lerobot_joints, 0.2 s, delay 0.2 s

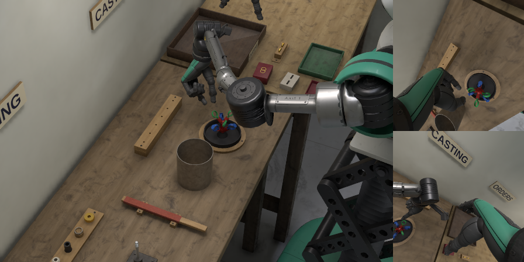R joints 94 35 -75 109 -119 93 -111, 495 -55 1166, 0 0 -100, 100 0 0, 96, tips 15 -12 123, 21 106 124, 4 106 125, -13 107 122, -28 104 102. L joints 73 17 -77 66 61 -97 39, 508 95 934, -58 25 -77, -80 -2 60, 9, tips 15 -29 125, 15 -64 126, 6 -44 74, -10 -40 66, -21 -39 59. Torso joints 336. Camera -174 1348 2227, 35 -61 -71, -86 -51 2
{"right_j1.pos": 94.4, "right_j2.pos": 35.4, "right_j3.pos": -75.1, "right_j4.pos": 109.0, "right_j5.pos": -118.8, "right_j6.pos": 92.5, "right_j7.pos": -110.8, "right_grip.pos": 100, "right_thumb_x.pos": 14.9, "right_thumb_y.pos": -12.0, "right_thumb_z.pos": 123.1, "right_index_x.pos": 21.1, "right_index_y.pos": 105.6, "right_index_z.pos": 124.2, "right_middle_x.pos": 3.9, "right_middle_y.pos": 106.3, "right_middle_z.pos": 125.3, "right_ring_x.pos": -12.6, "right_ring_y.pos": 106.7, "right_ring_z.pos": 121.6, "right_little_x.pos": -28.2, "right_little_y.pos": 104.4, "right_little_z.pos": 102.2, "left_j1.pos": 72.7, "left_j2.pos": 17.3, "left_j3.pos": -76.8, "left_j4.pos": 66.2, "left_j5.pos": 60.8, "left_j6.pos": -96.8, "left_j7.pos": 38.5, "left_grip.pos": 10, "left_thumb_x.pos": 15.1, "left_thumb_y.pos": -29.3, "left_thumb_z.pos": 124.8, "left_index_x.pos": 15.1, "left_index_y.pos": -63.5, "left_index_z.pos": 125.7, "left_middle_x.pos": 6.3, "left_middle_y.pos": -44.0, "left_middle_z.pos": 73.8, "left_ring_x.pos": -9.9, "left_ring_y.pos": -40.1, "left_ring_z.pos": 66.3, "left_little_x.pos": -21.1, "left_little_y.pos": -38.9, "left_little_z.pos": 59.4, "t1.pos": 336.3}

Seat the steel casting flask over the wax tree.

{"right_j1.pos": 94.4, "right_j2.pos": 35.5, "right_j3.pos": -75.1, "right_j4.pos": 109.0, "right_j5.pos": -118.8, "right_j6.pos": 92.5, "right_j7.pos": -110.9, "right_grip.pos": 100, "right_thumb_x.pos": 14.9, "right_thumb_y.pos": -12.0, "right_thumb_z.pos": 123.1, "right_index_x.pos": 21.1, "right_index_y.pos": 105.6, "right_index_z.pos": 124.3, "right_middle_x.pos": 3.9, "right_middle_y.pos": 106.3, "right_middle_z.pos": 125.3, "right_ring_x.pos": -12.6, "right_ring_y.pos": 106.7, "right_ring_z.pos": 121.6, "right_little_x.pos": -28.2, "right_little_y.pos": 104.3, "right_little_z.pos": 102.2, "left_j1.pos": 75.6, "left_j2.pos": 30.3, "left_j3.pos": -72.6, "left_j4.pos": 83.7, "left_j5.pos": 66.3, "left_j6.pos": -94.9, "left_j7.pos": 26.8, "left_grip.pos": 10, "left_thumb_x.pos": 15.1, "left_thumb_y.pos": -29.4, "left_thumb_z.pos": 124.8, "left_index_x.pos": 15.0, "left_index_y.pos": -63.9, "left_index_z.pos": 125.7, "left_middle_x.pos": 6.3, "left_middle_y.pos": -43.9, "left_middle_z.pos": 73.7, "left_ring_x.pos": -10.0, "left_ring_y.pos": -39.8, "left_ring_z.pos": 65.5, "left_little_x.pos": -20.9, "left_little_y.pos": -38.8, "left_little_z.pos": 59.5, "t1.pos": 336.4}
